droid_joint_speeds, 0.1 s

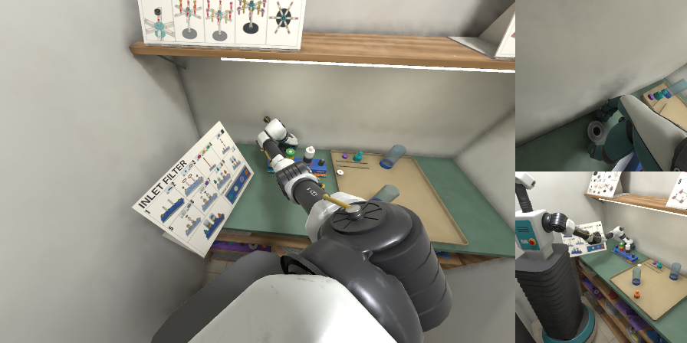R joints 41 26 37 -18 -71 89, 504 -600 18, 8 -1 -100, -15 -99 0, 50, tips 15 14 124, 24 79 125, 7 79 125, -10 41 66, -22 39 59. Torso joints 392. Base. Head -38 50. Camera 59 -53 669, 49 -39 -78, -62 -79 1

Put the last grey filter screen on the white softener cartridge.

[0.02, -0.01, -0.04, -0.01, 0.03, 0.01, 0.48, 0.000, 0.000, 0.000, 0.000, 0.000, 0.000, 0.000, 0.000, 0.000, 0.000, 0.000, 0.000, 0.000, 0.000, 0.000, 0.000, 0.000, 0.000, 0.00, 0.00, 0.00]
